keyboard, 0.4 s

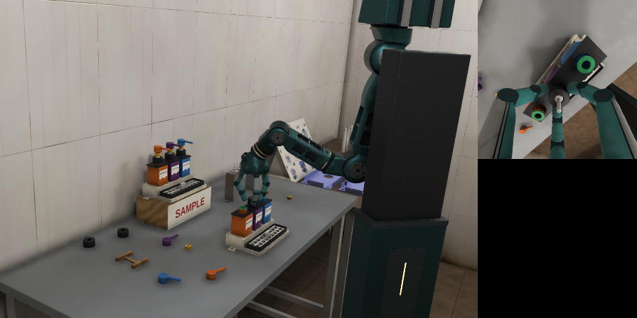R 79 562 1499, 0 100 1, 93 0 -38, 36, tips 0 -27 152, 24 14 153, -21 12 153. Base. Camera 702, 2 28 96, 100 -6 0

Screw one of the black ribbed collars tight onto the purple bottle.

> d1 f1 s1 k1 e29 x21 thumb 0 10 -4 index -15 -9 -8 middle 10 -6 -7
